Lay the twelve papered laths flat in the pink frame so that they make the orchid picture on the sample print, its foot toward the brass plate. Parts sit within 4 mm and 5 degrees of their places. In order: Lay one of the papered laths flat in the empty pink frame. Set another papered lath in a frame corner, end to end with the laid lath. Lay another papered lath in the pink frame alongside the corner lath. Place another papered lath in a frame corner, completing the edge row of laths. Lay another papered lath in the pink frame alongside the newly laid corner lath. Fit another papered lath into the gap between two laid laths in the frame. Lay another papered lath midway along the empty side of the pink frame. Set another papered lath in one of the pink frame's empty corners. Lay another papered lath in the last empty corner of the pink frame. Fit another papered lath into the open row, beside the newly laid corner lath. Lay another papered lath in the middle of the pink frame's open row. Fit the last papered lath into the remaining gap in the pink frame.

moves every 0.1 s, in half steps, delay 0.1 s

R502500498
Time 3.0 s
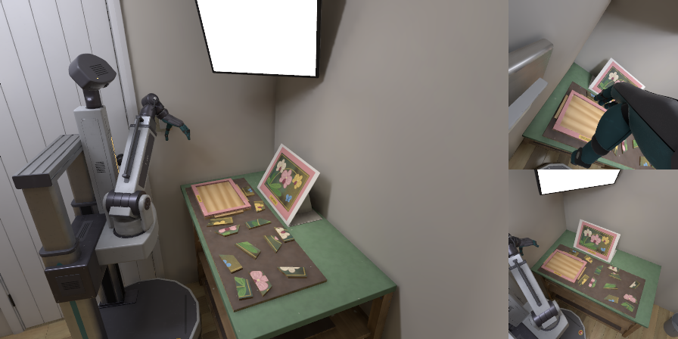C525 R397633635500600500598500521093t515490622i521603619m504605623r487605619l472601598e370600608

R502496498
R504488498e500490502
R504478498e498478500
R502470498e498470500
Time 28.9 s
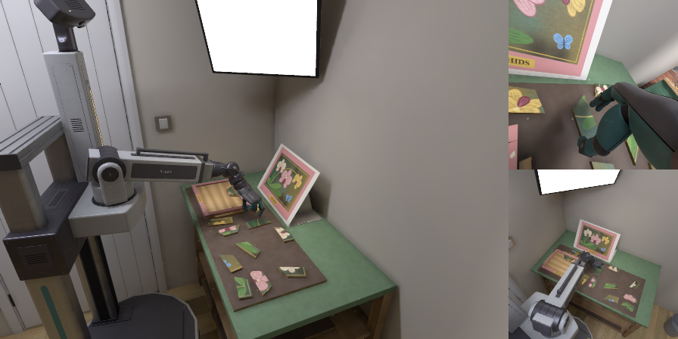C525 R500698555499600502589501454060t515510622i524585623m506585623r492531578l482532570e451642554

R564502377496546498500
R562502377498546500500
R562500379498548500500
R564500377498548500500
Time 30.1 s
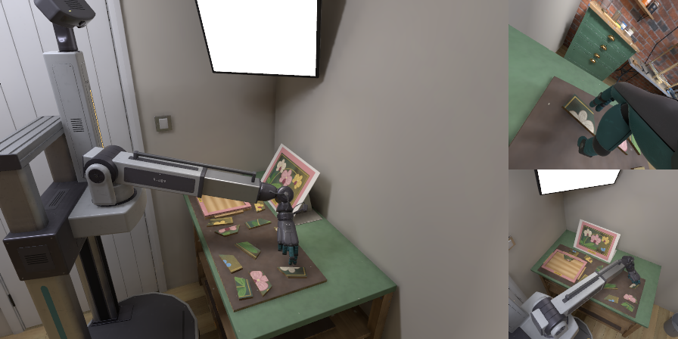C525 R536698480499600501509501400060t514510622i524585623m506585623r492531578l482532570e504643508

R517524468498512498500
R508530488
R504528496
R500518500
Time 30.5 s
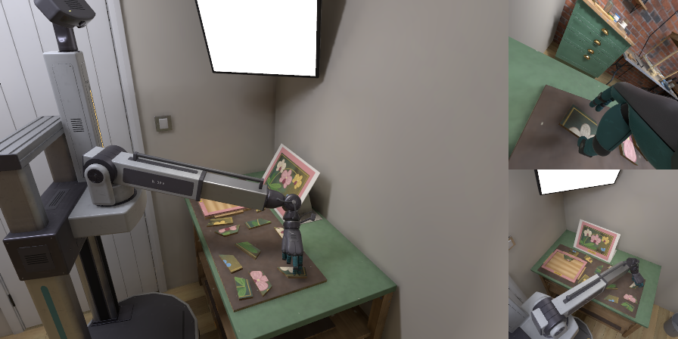C525 R539703474500600500501500400060t514510622i524585623m506585623r492531578l482532570e511647501

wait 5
R500500500
hold
hold
R498514498
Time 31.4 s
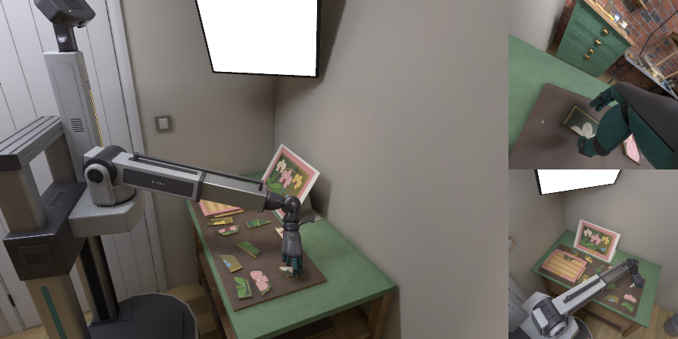C525 R539705474500600500501500400060t514510622i524585623m506585623r492531578l482532570e510649502

R494528496
R496528496
R498522498
R500512498
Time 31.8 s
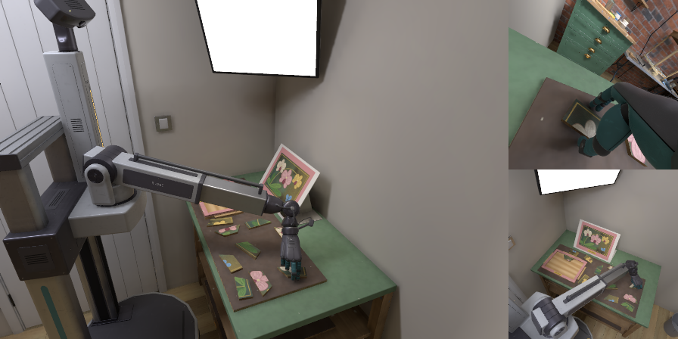C525 R538710474500600500501500400060t514510622i524585623m506585623r492531578l482532570e510653501

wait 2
Rt501502500i500503500m500498500
Rt501505500i500499500m500495500
hold
Rt500505500m500495500
Rm500495500
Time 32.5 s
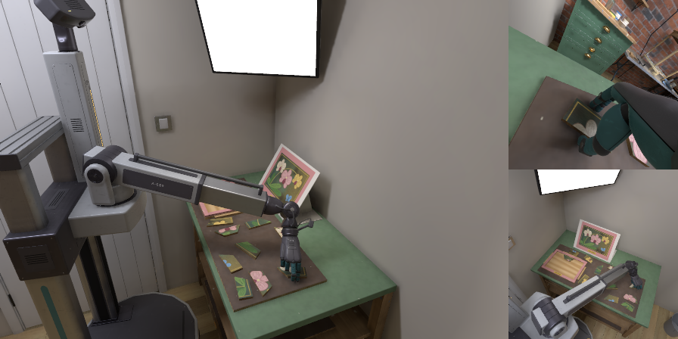C525 R538710473500600500501500400057t515512622i524584623m506583623r492531578l482532570e510654501

Rm500495500
Rm500494500
Rt500503500m500494500
Rt500503500
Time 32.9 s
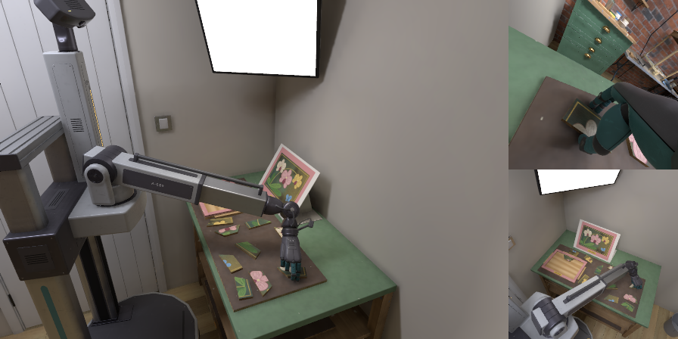C525 R538710473500600500501500400053t515514622i524584623m506579623r492531578l482532570e510654501

Rt500503500m500494500
Rt500498500i500501500m500493500
Rt500501500i500503500m500497499
Rt500507499i500499500m500494498r500499497l501500499
Rt501514497i500496500m500491497r500499496l501499496
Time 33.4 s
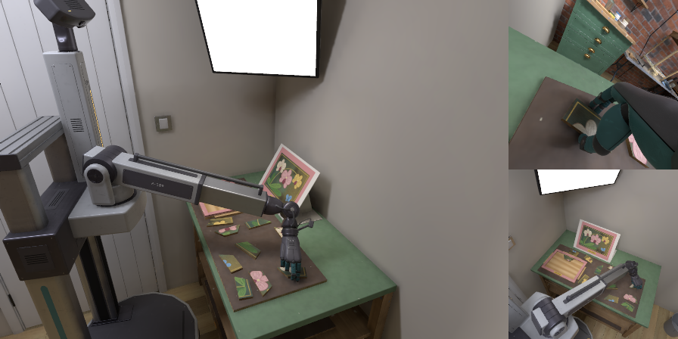C525 R538710473500600500501500400052t515515622i524585623m506578624r492531578l482532570e510654501

R502502502t501515497i500494500m500491498r500499496l502499496
R502488500r500499496l502499496
R500472502m500490498r500499496l502500496
R496458508500498500500i500498500m500488497r500499496l501499496
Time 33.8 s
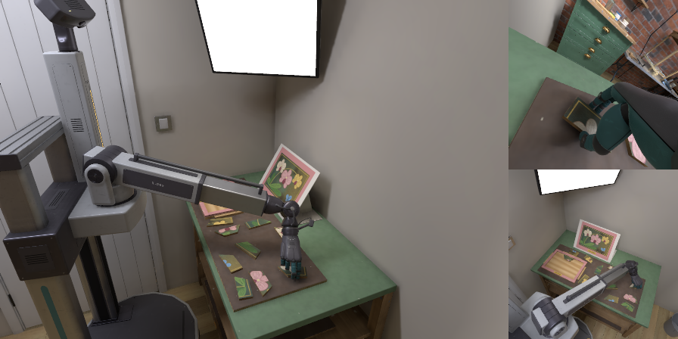C525 R538708474500600500501500400046t516518621i524580623m506578623r492530574l483531565e510653501

R490452520500494500500r500499496l501499496
R479458544500486500500r500499496l500499497
R463470571500476502500
R452484597500468502500t499512498r500499496l500501498
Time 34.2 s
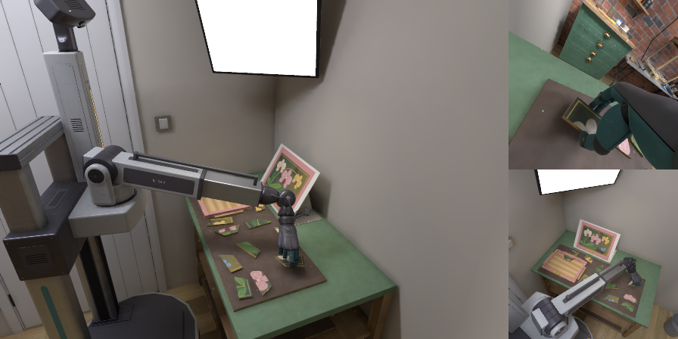C525 R535700480500600500508500400046t516518622i524580623m507577623r492529570l484530560e505645505

R442494613500462500500
R436500623500460500500r500500496
R436500625500458500500l500501499
R438502623502458500500
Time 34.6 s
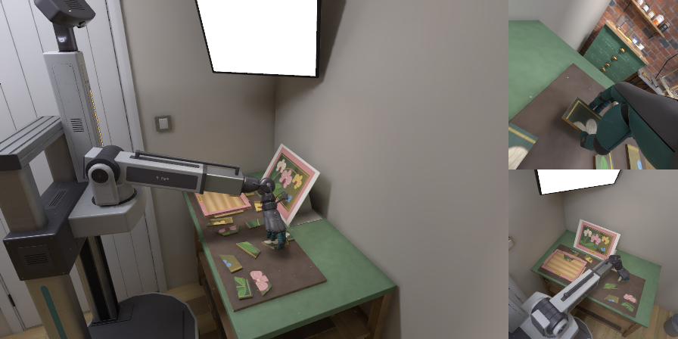C525 R522698505500600499535499407046t515518622i524579623m507577623r492528567l483531558e487643523

R436502623502458502500r500500497
R436500625502458502500
R438500623502458502500
R438502623502458500500
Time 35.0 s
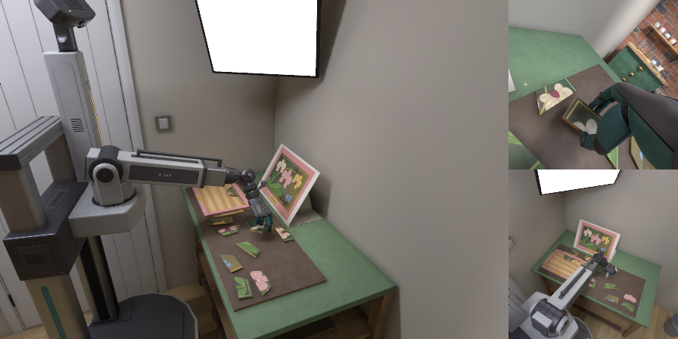C525 R508698532500600499563499422046t515518622i524579623m507577623r492528565l483531557e468642540

R438502623502458500500
R436500625502458502500
R436500623502458502500
R438502623502458502500
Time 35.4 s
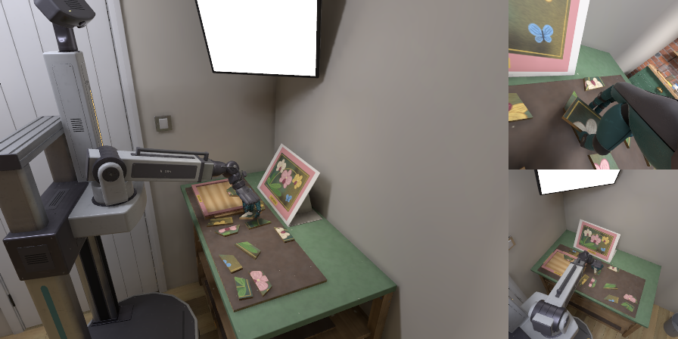C525 R495698559501600499583499445046t515518622i524579623m507577623r492528565l483531557e451642556

R438502625502458502500
R438500627502456502500
R438500623504458502500
R438500623504458502500
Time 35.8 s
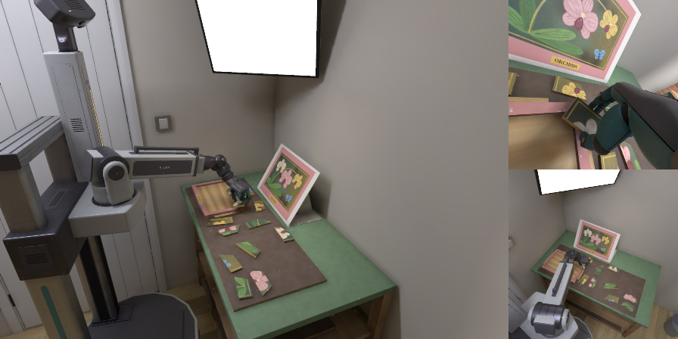C525 R481698586501600499596499473046t515518622i524579623m507577623r492528565l483531557e437642571

R438500625502458502500
R438500625502458502500
R438502625502458502500
R440502623502458502500
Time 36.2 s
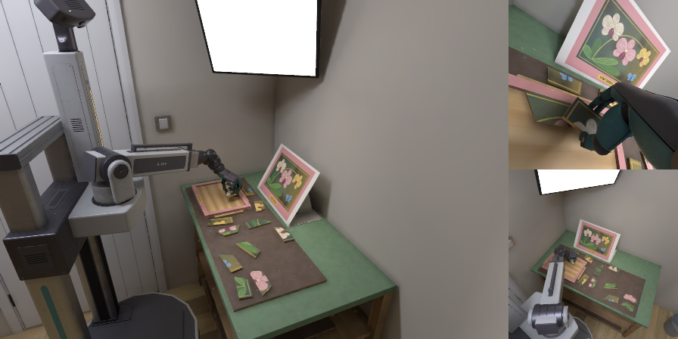C525 R467698612501600499600499504046t515518622i524579623m507577623r492528565l483531557e427642586

R442502621502458502500
R450508605502464502500
R460514585502472502500
R473518557504480502500
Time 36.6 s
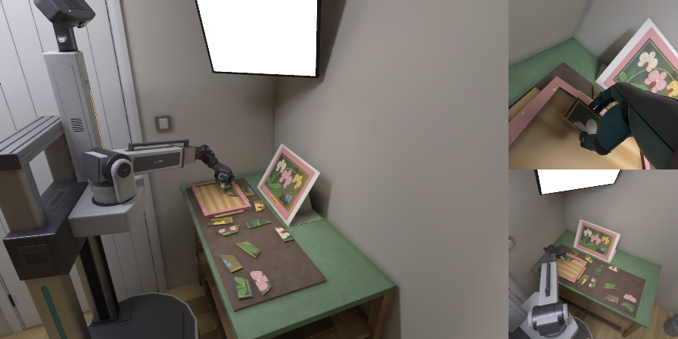C525 R455699636501600499595500531046t515518622i524579623m507577623r492528565l483531557e419643601

R487518530502488502500
R496512512
hold
R502500500502500500500
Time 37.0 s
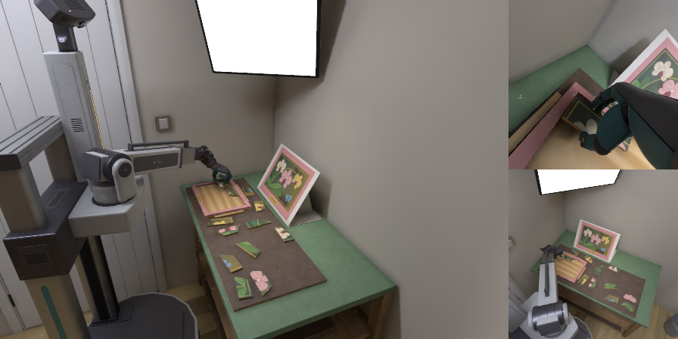C525 R452702642500600499593500538046t515518622i524579623m507577623r492528565l483531557e417646606

hold
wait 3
R504498498
hold
hold
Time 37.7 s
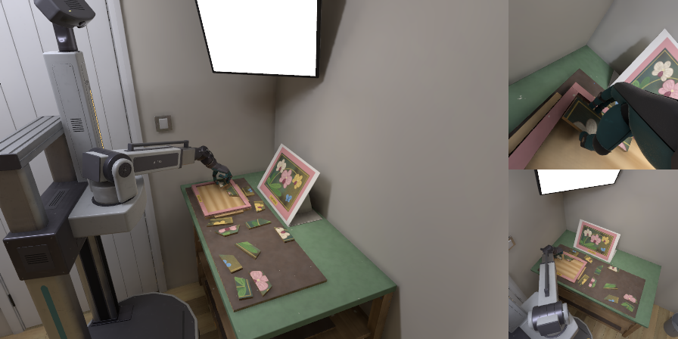C525 R452702642500600500593500538046t515518622i524579623m507577623r492528565l483531557e417646606

hold
R506504498500496500500
R510508498500494500500
R508514498
R504518500
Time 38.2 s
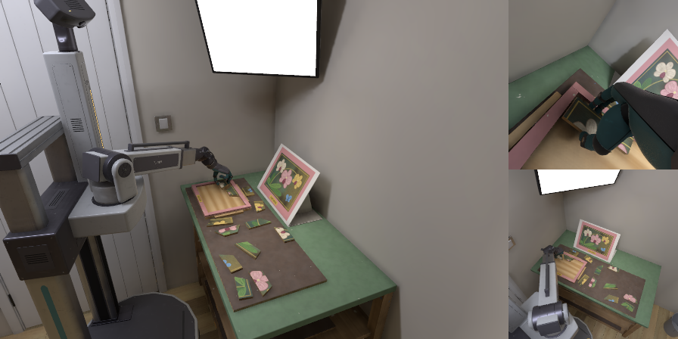C525 R453703642500600500591500540046t515518622i524579623m507577623r492528565l483531557e418646606

R502516500
R502512502
hold
hold
